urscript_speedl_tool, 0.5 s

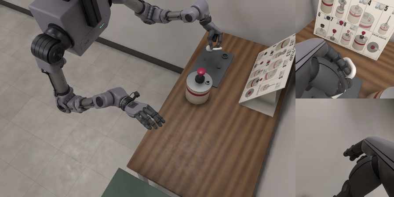R -31 905 430, 58 46 -67, 43 -87 -24, 96, tips 15 -12 123, 26 105 124, 5 106 125, -16 106 122, -40 102 103. L 293 1014 939, -11 75 -65, -95 -27 -16, 5, tips 15 -37 123, 21 -58 125, 5 -55 125, -12 -43 56, -28 -40 51. Base. Camera 1240, -6 85 52, 100 7 0

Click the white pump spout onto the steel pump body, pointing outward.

speedl(in_tool([0.000, 0.000, 0.000, 0.00, 0.00, 0.00]), a=5) # right
rq_move(0) # right
set_thumb([0.000, 0.000, 0.000]) # right
set_index([0.000, 0.000, 0.000]) # right
set_middle([0.000, 0.000, 0.000]) # right
set_ring([0.000, 0.000, 0.000]) # right
set_little([0.000, 0.000, 0.000]) # right
speedl(in_tool([0.112, 0.033, 0.133, -0.33, 0.73, 0.49]), a=5) # left
rq_move(255) # left
set_thumb([0.004, -0.017, -0.009]) # left
set_index([0.000, 0.006, -0.003]) # left
set_middle([0.000, 0.006, -0.005]) # left
set_ring([0.000, 0.000, 0.000]) # left
set_little([0.000, 0.000, 0.000]) # left
set_base([0.000, 0.000, 0.000])
